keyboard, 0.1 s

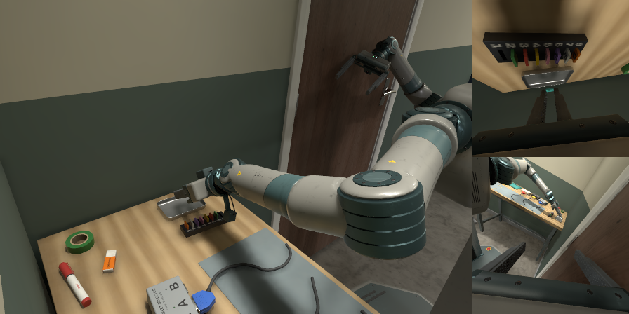R 483 274 1209, -66 48 -58, -74 -28 61, 128. L -134 504 730, -61 57 56, -70 -6 -71, 19. Camera 1409, 2 46 89, 100 -4 0

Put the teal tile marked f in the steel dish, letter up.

L> x6
